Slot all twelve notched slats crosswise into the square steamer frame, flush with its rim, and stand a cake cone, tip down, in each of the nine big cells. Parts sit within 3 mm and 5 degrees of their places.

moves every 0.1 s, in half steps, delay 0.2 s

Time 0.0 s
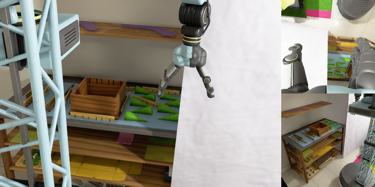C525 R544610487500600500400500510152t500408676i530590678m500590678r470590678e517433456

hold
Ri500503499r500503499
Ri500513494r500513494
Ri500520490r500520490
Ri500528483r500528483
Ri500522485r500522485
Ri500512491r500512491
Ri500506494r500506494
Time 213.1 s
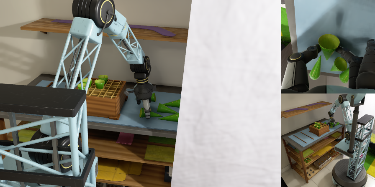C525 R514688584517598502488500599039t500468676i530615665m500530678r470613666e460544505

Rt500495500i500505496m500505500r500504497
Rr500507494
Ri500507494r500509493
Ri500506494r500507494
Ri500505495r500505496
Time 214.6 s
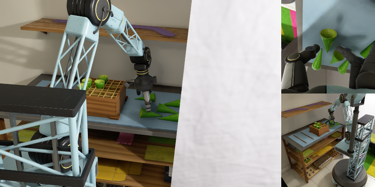C525 R514677584517598502488500599049t500463676i530625657m500535678r470623659e457541499

R489492493505496493500t500505500m500494500
R481484486511492485500t500509500m500491500
R470482477516490474500t500511500m500489500
R463488471517488468500t500512500m500488500
R461494470517486470500t500502500m500496499
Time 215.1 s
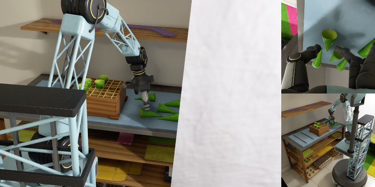C525 R512674582524597508484496599038t500468676i530624657m500529678r470622660e453539495

R470502477514488477500t500501500m500499500
R480512482508490481500t500502500m500497500
R483518486506492481500t500501500m500499500
R482518484506494483500t500503499i500498501m500496499r500501499
R487518485504494483500t500503500i500500499m500497500r500503497
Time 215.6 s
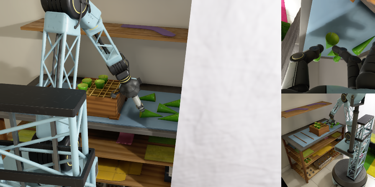C525 R504675576544587523472489595023t500475676i530624657m500521678r470622660e441534484

R493522489504494483500t500501500i500501499m500498500
R495518492505496487500t500502499i500498502m500497499r500502499
R498510498t500502500i500501500m500499500r500504496
Ri500499501m500497499r500503497
Rt500502500i500496503r500498502
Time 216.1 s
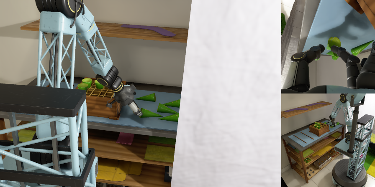C525 R502679573553579530466488593017t500478675i530623658m500517678r470621660e436534486

Rt500501500i500501499m500501500r500501499
R506508503m500502501r500501499
R519526510500498502500
R528536515r500504496
R528536515
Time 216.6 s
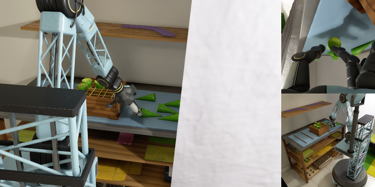C525 R503681574553579530466488593015t500479675i530624657m500517678r470621660e436534487

R517526508
R506512503
R500500500500500500500
hold
hold
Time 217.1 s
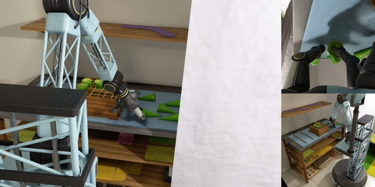C525 R507688576552580530465488593015t500479675i530625657m500518678r470621660e438538497

hold
Rt500503500m500496500r500503497
Rt500504500m500495500
Rm500495500
Rt500504500m500495500
Rt500504500m500495500
Rt500504501m500495500
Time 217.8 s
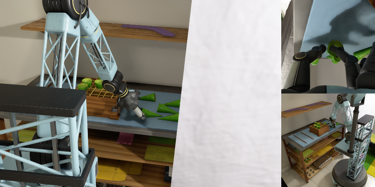C525 R507687576552580530465488593007t500483675i530625657m500513678r470620661e438538497

Rt500504501m500495500
Rt500504500m500497500
Rt500502499m500496498
Rt500507497i500496504m500489495r500502498
R500486502t500511494i500493506m500482490r500498502
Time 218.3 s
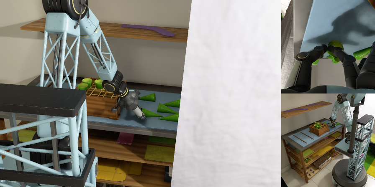C525 R507687576552580530465488593000t500487676i530625657m500509679r470620661e438538497

R500460500t500513494i500493506m500480490r500494505
R500438500498498498500t500513494i500492506m500480490r500493506e508480439
R500432502492492499500i500492506r500492506e510482435
R500432504488488499500i500492506r500494504e504484439
R494432505488486499500i500492505r500495503
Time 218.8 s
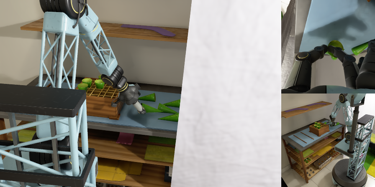C525 R507678576552580530464489593000t500488675i530616664m500507678r470614666e438535490

R493434507483482496500i500492505
R491434509479476494500i500493504r500495503e502492460
R487436511475472494500i500492504r500494503e503494466
R485432511471468493500
R475436514463462492500i500494503r500495502
